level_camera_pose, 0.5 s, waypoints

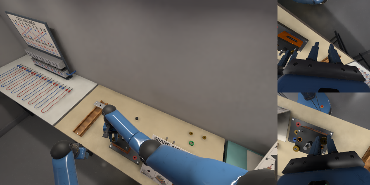R -159 811 333, 1 96 -30, -100 0 -2, 24. L -308 764 219, 1 98 18, -100 1 0, 34. Base. Camera 1765, 0 74 67, 100 0 0
R460703333501596470400500498024 L423691305501598518400501500034 B500500500

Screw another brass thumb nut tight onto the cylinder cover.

R460706333501596471400500498014
